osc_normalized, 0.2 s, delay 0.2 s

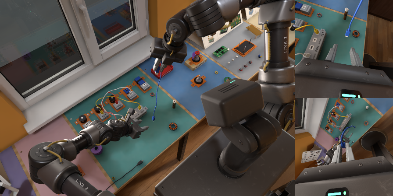R 441 -112 524, 29 19 -94, -61 -72 -33, 13. L 477 -31 127, 3 -71 -71, -100 -4 1, 40. Base. Camera 32 243 1130, 46 -33 -83, -64 -77 -5

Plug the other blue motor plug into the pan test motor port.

[0.000, 0.023, -0.015, 0.000, 0.000, 0.000, 1.00, -0.001, -0.024, -0.005, -0.001, 0.013, -0.014, 0.28, 0.000, 0.000, 0.000]
